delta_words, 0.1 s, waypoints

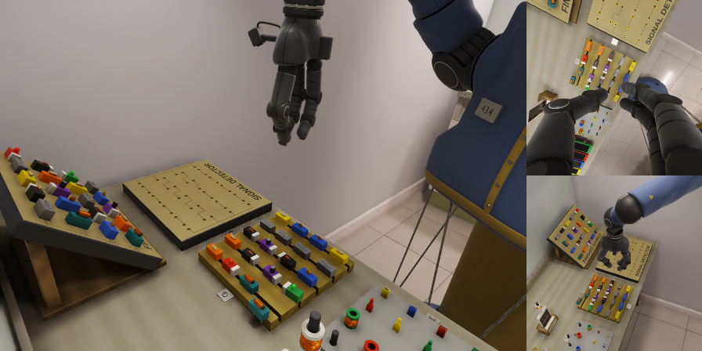R 61 211 570, 0 100 0, 47 0 88, 20, tips 0 -22 177, 15 21 178, -15 21 178. Base. Camera 1261, 3 47 88, 100 -7 0

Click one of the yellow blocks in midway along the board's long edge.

R right 1 up 1 cw 1 open 1t500500500i500500500m500500500 B499573402
